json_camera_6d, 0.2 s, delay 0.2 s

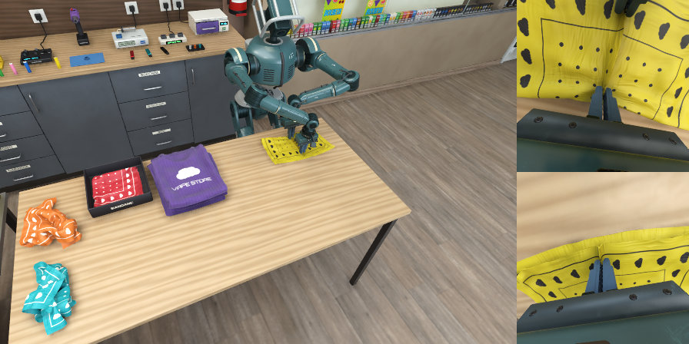R 231 -111 1644, -11 63 77, -90 26 -34, 2. L 178 -196 1722, -2 77 64, -90 26 -34, 4. Base. Camera 1102, 6 -69 -72
{"right": {"position": [0.231, -0.111, 1.644], "rotation": [0.414, 0.734, -0.539, -0.904, 0.260, -0.339], "gripper": 0.002}, "left": {"position": [0.178, -0.196, 1.722], "rotation": [0.426, 0.587, -0.688, -0.904, 0.261, -0.338], "gripper": 0.004}, "base": [0.000, 0.000, 0.000]}

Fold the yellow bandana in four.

{"right": {"position": [0.231, -0.111, 1.644], "rotation": [0.414, 0.734, -0.538, -0.904, 0.261, -0.339], "gripper": 0.017}, "left": {"position": [0.179, -0.198, 1.719], "rotation": [0.426, 0.589, -0.687, -0.905, 0.262, -0.337], "gripper": 0.006}, "base": [0.000, 0.000, 0.000]}
